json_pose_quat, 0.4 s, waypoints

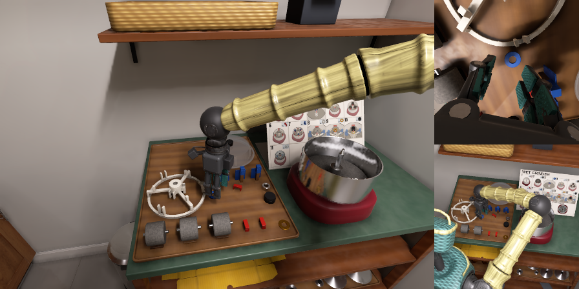R 630 81 65, 0 -1 -100, 96 -29 0, 48. Base. Head 8 34. Camera 138 12 566, 82 11 -56, 14 -99 0
{"arm": {"position": [0.630, 0.081, 0.065], "rotation": [0.001, 0.802, 0.597, -0.003], "gripper": 0.048}, "base": [0.000, 0.000, 0.000], "head": [0.138, 0.597]}

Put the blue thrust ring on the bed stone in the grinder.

{"arm": {"position": [0.641, 0.095, 0.065], "rotation": [0.003, 0.698, 0.717, -0.001]}, "head": [0.136, 0.597]}
